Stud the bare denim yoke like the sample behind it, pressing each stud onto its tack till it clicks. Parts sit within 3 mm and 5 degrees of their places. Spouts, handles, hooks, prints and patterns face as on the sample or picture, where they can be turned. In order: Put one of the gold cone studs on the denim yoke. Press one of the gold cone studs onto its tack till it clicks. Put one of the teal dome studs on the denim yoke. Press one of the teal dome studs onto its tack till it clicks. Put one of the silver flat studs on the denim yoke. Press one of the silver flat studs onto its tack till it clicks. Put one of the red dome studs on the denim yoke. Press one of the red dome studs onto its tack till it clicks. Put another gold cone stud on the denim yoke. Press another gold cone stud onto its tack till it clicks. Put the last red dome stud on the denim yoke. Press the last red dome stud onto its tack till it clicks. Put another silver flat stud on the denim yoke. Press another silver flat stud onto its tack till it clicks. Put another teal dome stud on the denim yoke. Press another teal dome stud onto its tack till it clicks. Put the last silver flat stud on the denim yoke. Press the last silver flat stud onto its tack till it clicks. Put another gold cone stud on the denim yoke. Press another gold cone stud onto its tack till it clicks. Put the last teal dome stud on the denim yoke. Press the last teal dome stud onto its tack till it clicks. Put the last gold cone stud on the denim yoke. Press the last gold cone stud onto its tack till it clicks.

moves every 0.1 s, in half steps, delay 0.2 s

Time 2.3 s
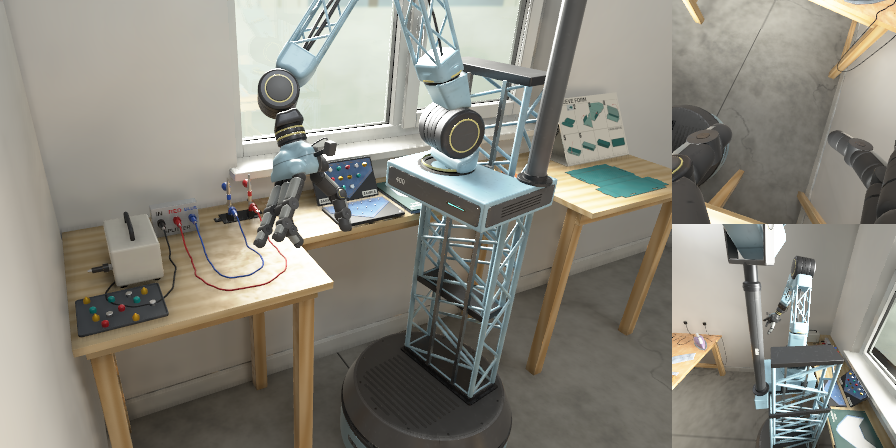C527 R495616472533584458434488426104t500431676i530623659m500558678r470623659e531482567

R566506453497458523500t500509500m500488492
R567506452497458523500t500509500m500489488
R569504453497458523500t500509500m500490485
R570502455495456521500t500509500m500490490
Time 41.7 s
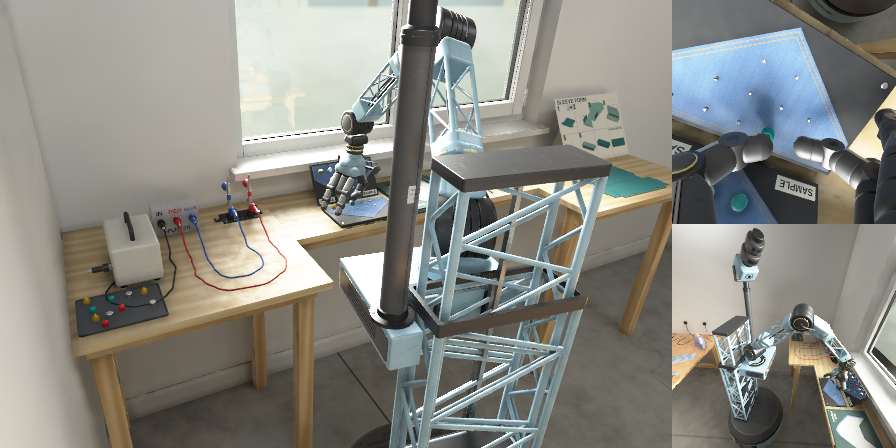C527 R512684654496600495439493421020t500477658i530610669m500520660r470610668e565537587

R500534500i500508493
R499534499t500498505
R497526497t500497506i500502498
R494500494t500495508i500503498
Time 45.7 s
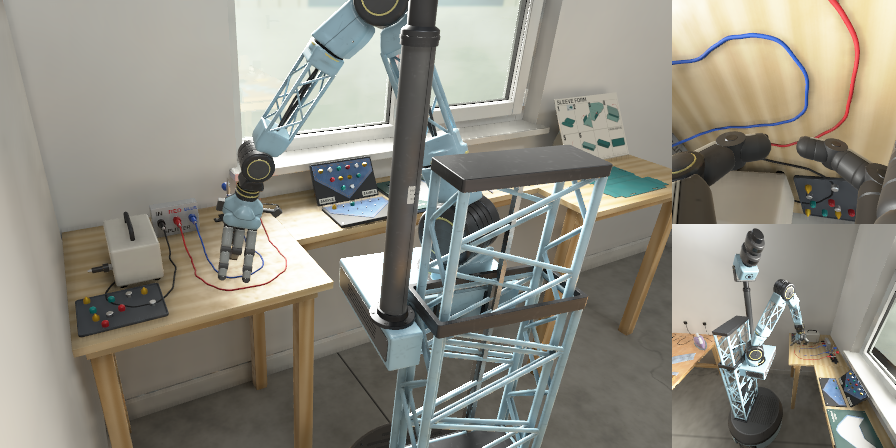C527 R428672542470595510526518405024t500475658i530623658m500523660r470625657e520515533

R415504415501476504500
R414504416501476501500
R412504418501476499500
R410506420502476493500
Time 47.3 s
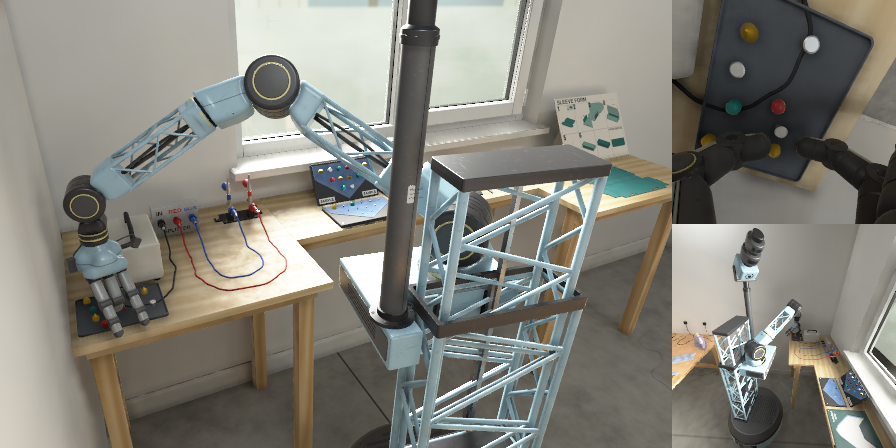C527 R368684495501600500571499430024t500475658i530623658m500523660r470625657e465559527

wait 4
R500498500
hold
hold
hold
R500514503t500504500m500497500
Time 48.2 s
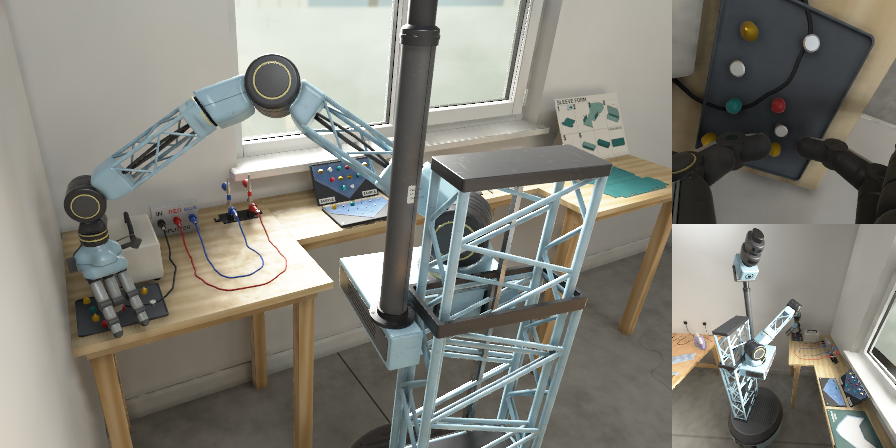C527 R368684495500600500571500430024t500475658i530623658m500523660r470625657e465559527

R500528506t500506500m500495500
R500534506m500495500
R500524503t500504500m500495500
R501512499t500503500m500495500
Rt500503500m500495500
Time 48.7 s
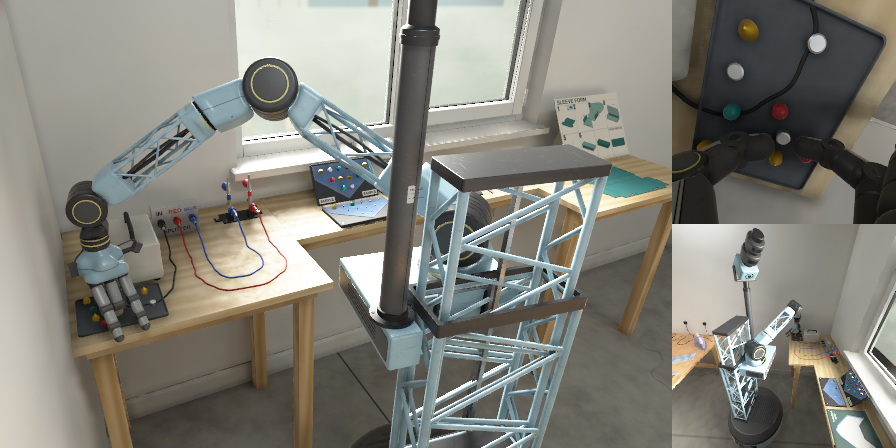C527 R368689496500600500571500430015t500480658i530623658m500518660r470625657e464562528

Rt500503500m500495500
Rt500504500m500495500
Rt500500499i500501499m500497498r500499501
Rt500502497i500499501m500495496r500496503
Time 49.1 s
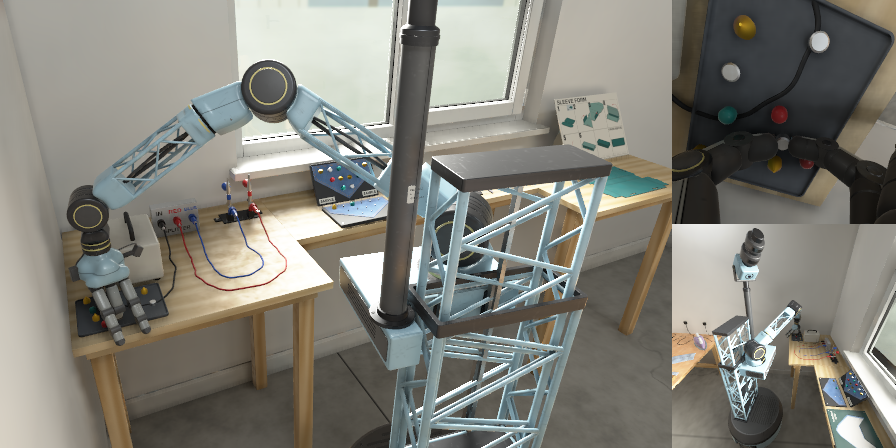C527 R368690496500600500571500430009t500482659i530623658m500514661r470625657e464562528

Rt500502497i500496503r500494505
R501496501t500505497i500495504m500494497r500493506
R501482501i500494505r500492506
R506466503500502503500t500506498i500492506m500493497r500492506
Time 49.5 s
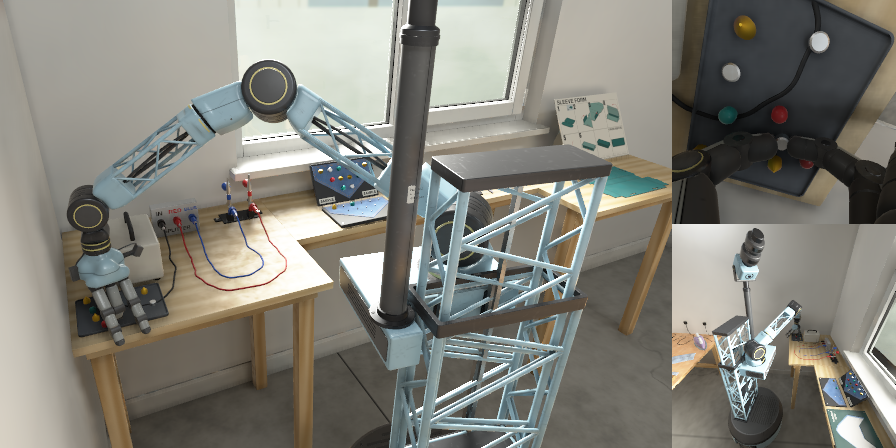C527 R368690496500600500571500430009t500481658i530620661m500513660r470620661e464562528

R522450512500502506500t500506497i500492506m500491496r500492506
R545444523500504511500i500493505r500492505
R567450535500508520500i500493505r500492505e580410531
R580460540500512525500i500494504r500492505
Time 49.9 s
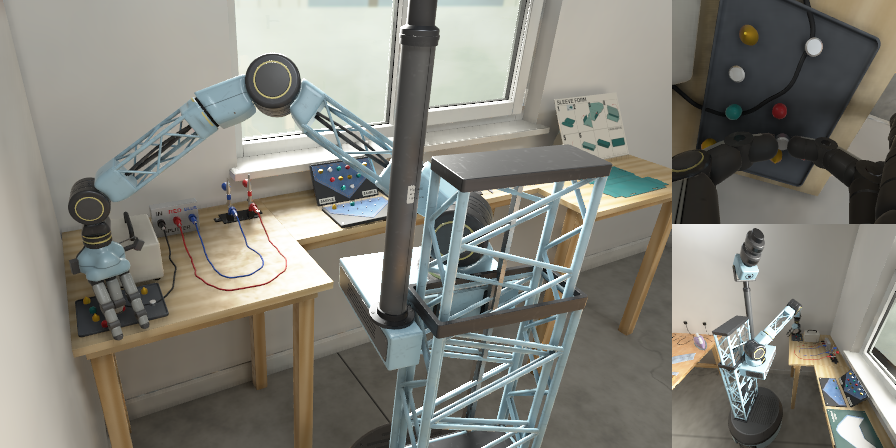C527 R371683497498600500571502429008t500482658i530612667m500513660r470612667e470553530

R585468545500514525500r500492504
R590470553499516528500
R594476563499518528500e603418512
R599480574500518523500i500499501r500495502e599432513
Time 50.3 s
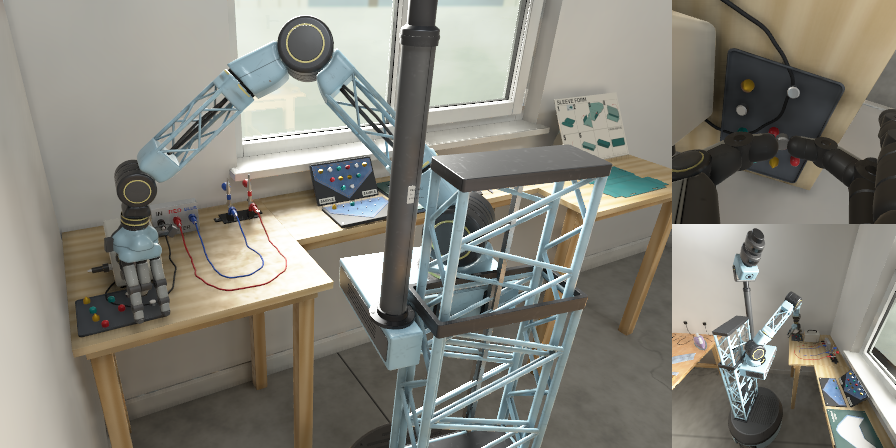C527 R386675506480598501563513423008t500482658i530605672m500513660r470601673e490533532

R600486584500520514500e589440497
R600490590501522507500e580448485
R600490595500522503500i500503498r500498501e572458494
R597494601500522497500e568468507
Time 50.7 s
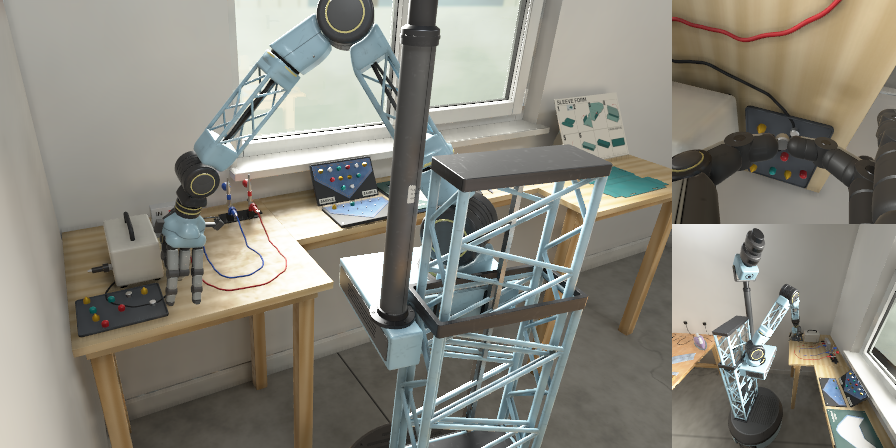C527 R405671521466594505549522416008t500482658i530605672m500513660r470596675e509520531

R596496602499522496500e562474515
R593498599500522494500
R593498602500522494500
R591498604500522494500
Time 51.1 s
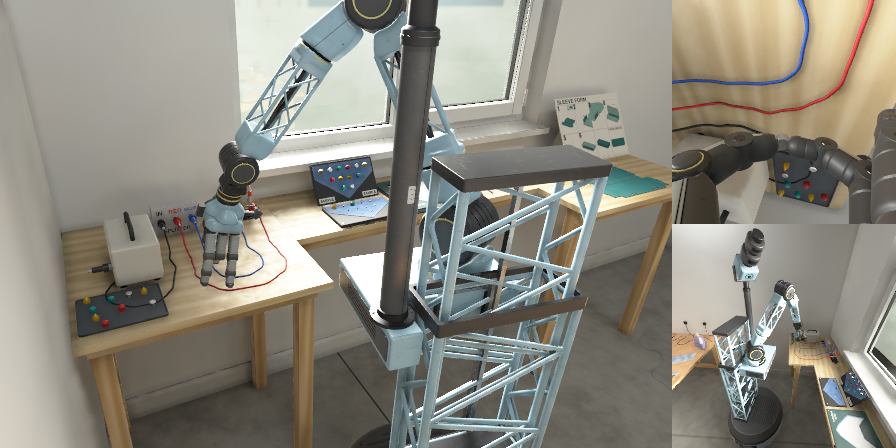C527 R425670541467594509536522409008t500482658i530606672m500513660r470595676e522514533

R591500604500524494500
R590500605501524496500
R591500604501524496500
R590500605501522496500
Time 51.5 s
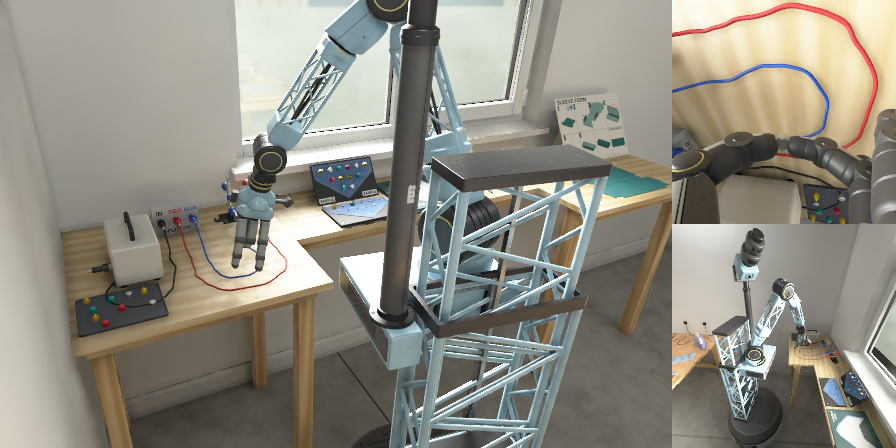C527 R443669562472595514521520404008t500482658i530606672m500513660r470595676e533511538

R589502606501522496500
R587502608503522497500
R586502609501524499500
R586502609501524499500
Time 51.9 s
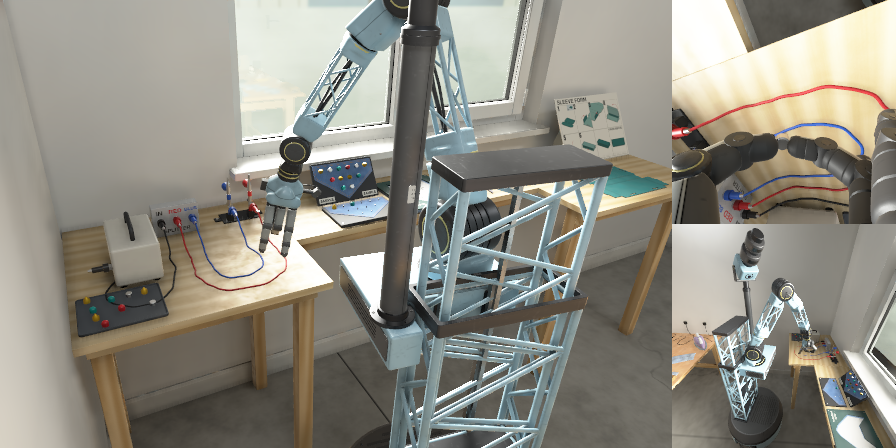C527 R461670583477595518507521402008t500482658i530606672m500513660r470595676e541511542

R584506611501522499500
R581506610503522497500
R578506613500524497500
R576508616493524493500e526524553
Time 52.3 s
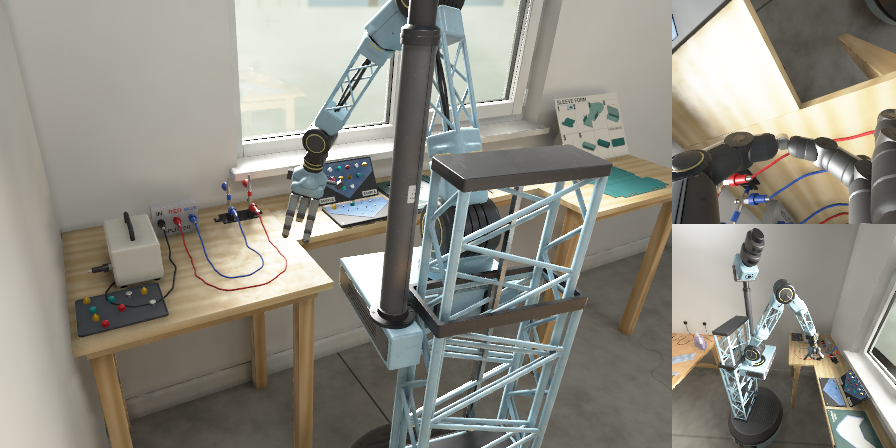C527 R478671605480595522492521403008t500482658i530606672m500513660r470595676e549512550

R574510620486522491500e530534571
R570512622478522488500e536548590
R568514623469522485500
R563516614469518485500
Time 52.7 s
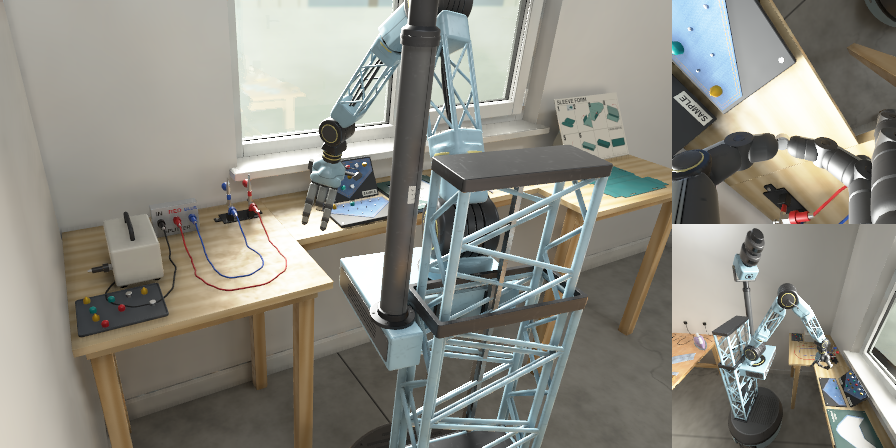C527 R493673629488598518477515404008t500482658i530606672m500513660r470595676e556519564

R553518599475514488500
R540520570485508493500
R526526544492504497500
R512522521
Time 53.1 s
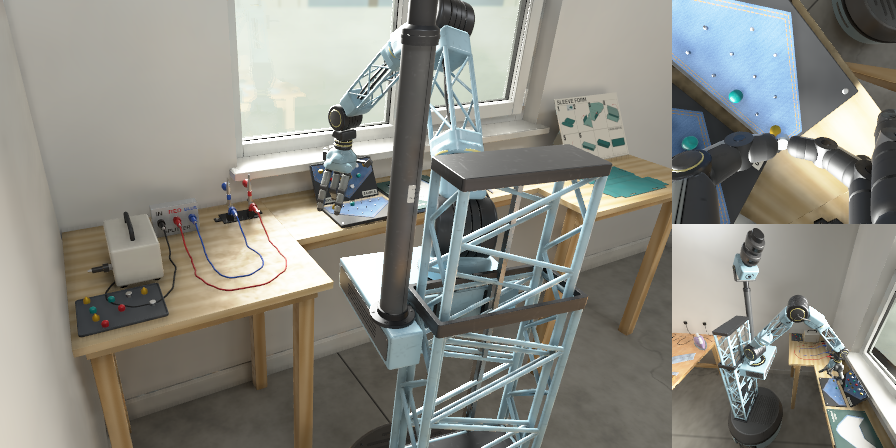C527 R504675648497600501468500405008t500482658i530606672m500513660r470595676e561530579

R504510507501502499500
hold
R499498499
hold
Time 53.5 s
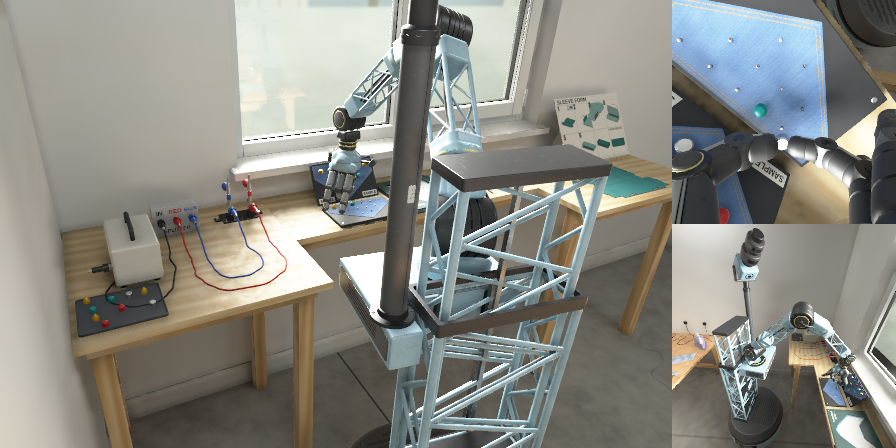C527 R508679654499600497465496406008t500482658i530606672m500513660r470595676e562535585

R500506500
R500522500
R500534500
R500532500
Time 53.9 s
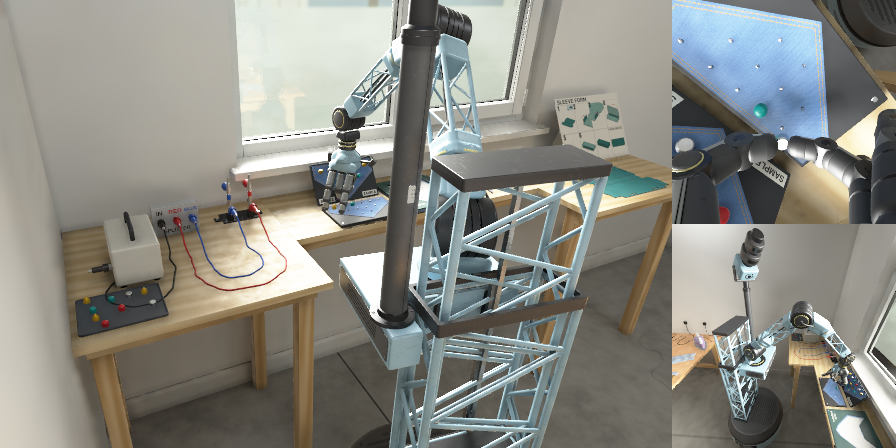C527 R508680654499600497465497406008t500482658i530606672m500513660r470595676e562536586

R499522499
R500514500
R501510499
hold
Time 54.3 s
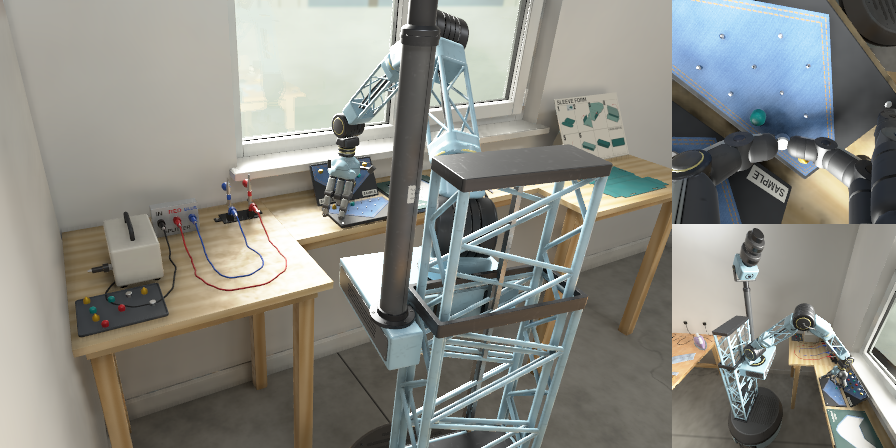C527 R508686654499600497465497406008t500482658i530606672m500513660r470595676e561538588

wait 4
R500502500
hold
hold
Rt500503498i500501500m500494497
R500500500t500501500m500499500
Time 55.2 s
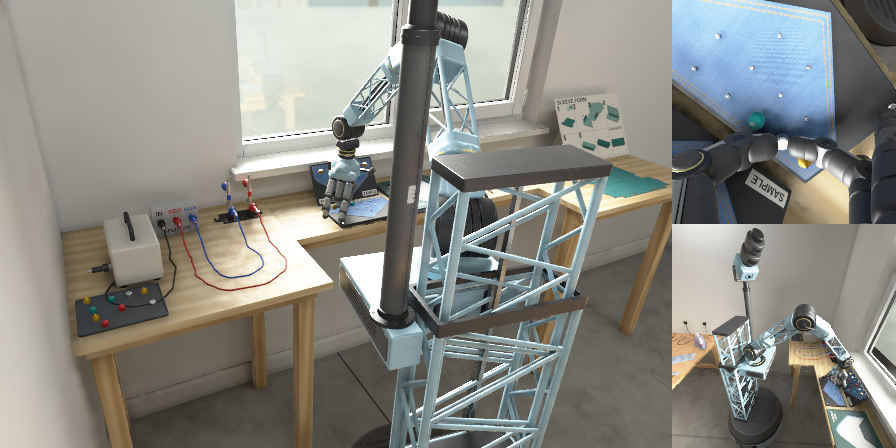C527 R508687654499600497465497406008t500482658i530606672m500513660r470595676e561538588

Rt500499500m500501500
hold
R500498500t500498500i500498501m500502500
R499496499t500498500i500498502m500502500
R499492496t500495500i500497502m500505500
R496490490i500509494m500506500r500514493
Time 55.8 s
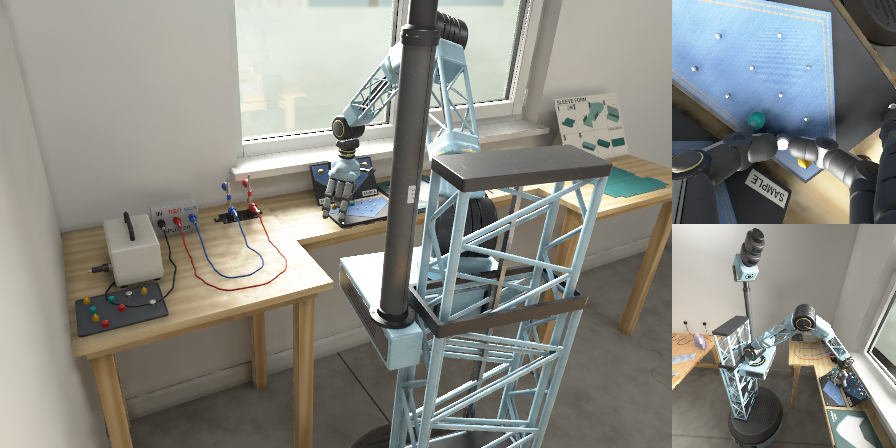C527 R508686654499600497465497406011t500481658i530606671m500515661r470595676e561538588

R492490480t500497500i500513491r500517491
R488494473t500499500i500512492r500517490
R491510479i500509493r500516489
R496524490i500507494r500514490
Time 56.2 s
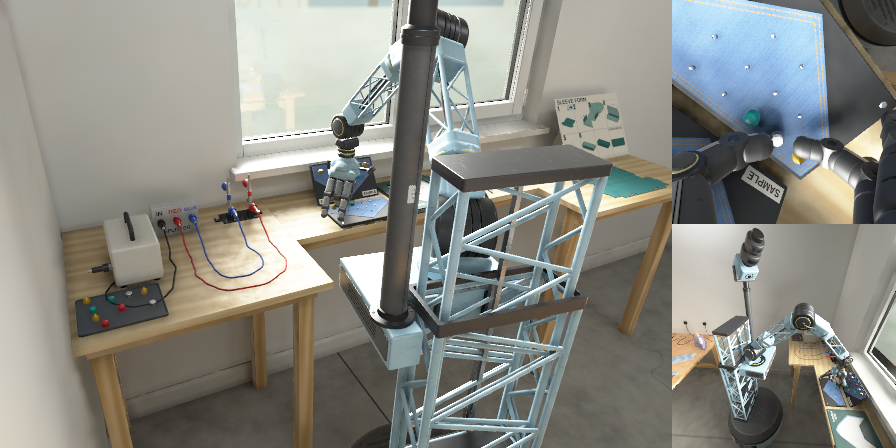C527 R507685652499600497465497406020t500477658i530611668m500520661r470605671e560537587

R500532500i500507494r500510492
R500538500t500499502i500505495r500505495
R500536497r500503497
R500528497t500496506
